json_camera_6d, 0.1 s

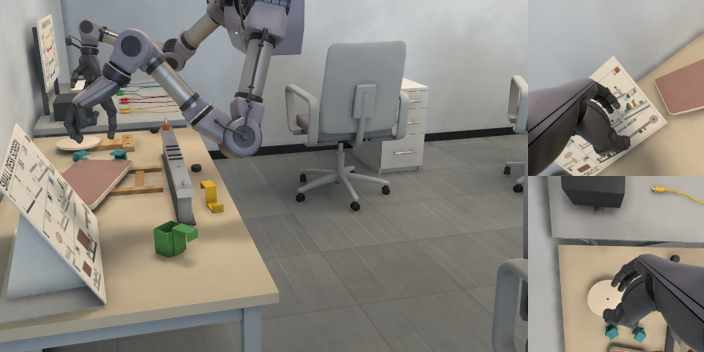R -673 -308 2036, -30 83 -47, 25 55 80, 42, tips 15 18 124, 23 75 125, 5 75 125, -11 40 66, -27 37 59. L -385 -94 1286, 1 94 34, 97 -9 21, 52, tips 15 -13 124, 24 -80 125, 5 -81 126, -11 -40 66, -27 -37 60. Base. Camera 1336, -1 -94 -34
{"right": {"position": [-0.673, -0.308, 2.036], "rotation": [-0.922, -0.122, 0.368, 0.247, 0.547, 0.800], "gripper": 0.042, "thumb": [0.015, 0.018, 0.124], "index": [0.023, 0.075, 0.125], "middle": [0.005, 0.075, 0.125], "ring": [-0.011, 0.040, 0.066], "little": [-0.027, 0.037, 0.059]}, "left": {"position": [-0.385, -0.094, 1.286], "rotation": [-0.230, -0.326, 0.917, 0.973, -0.089, 0.213], "gripper": 0.052, "thumb": [0.015, -0.013, 0.124], "index": [0.024, -0.080, 0.125], "middle": [0.005, -0.081, 0.126], "ring": [-0.011, -0.040, 0.066], "little": [-0.027, -0.037, 0.060]}, "base": [0.000, 0.000, 0.000]}

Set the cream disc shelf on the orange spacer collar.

{"right": {"position": [-0.674, -0.274, 2.044], "rotation": [-0.922, -0.121, 0.368, 0.247, 0.547, 0.800], "gripper": 0.043, "thumb": [0.015, 0.017, 0.124], "index": [0.023, 0.076, 0.125], "middle": [0.005, 0.075, 0.125], "ring": [-0.012, 0.040, 0.066], "little": [-0.027, 0.038, 0.059]}, "left": {"position": [-0.385, -0.094, 1.286], "rotation": [-0.230, -0.326, 0.917, 0.973, -0.089, 0.213], "gripper": 0.053, "thumb": [0.015, -0.013, 0.124], "index": [0.024, -0.080, 0.125], "middle": [0.005, -0.081, 0.126], "ring": [-0.011, -0.040, 0.065], "little": [-0.027, -0.037, 0.060]}, "base": [0.000, 0.000, 0.000]}
